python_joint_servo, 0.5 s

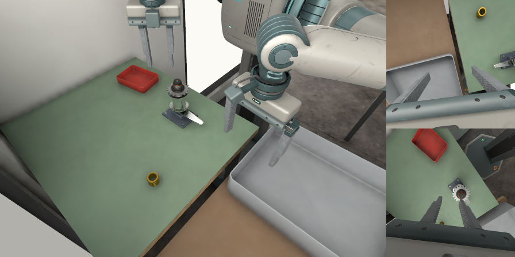R joints 121 13 -102 96 -61 84 29, 544 18 1086, 0 -1 -100, -75 66 -1, 52. L joints 106 61 -92 110 -78 99 -130, 541 365 1021, 0 0 -100, 0 -100 0, 128. Torso joints 646. Base. Camera 867 521 1459, -44 -49 -75, -74 67 -1
right.servo_j([2.104, 0.227, -1.780, 1.673, -1.068, 1.458, 0.510])
right.gripper.move(0.052)
left.servo_j([1.853, 1.060, -1.606, 1.919, -1.369, 1.719, -2.270])
left.gripper.move(0.128)
torso.move(0.646)
base.move(0.000, 0.000, 0.000)

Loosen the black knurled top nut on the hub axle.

right.servo_j([2.193, 0.171, -1.889, 1.753, -0.983, 1.310, 1.238])
left.servo_j([1.852, 1.059, -1.607, 1.918, -1.370, 1.718, -2.270])
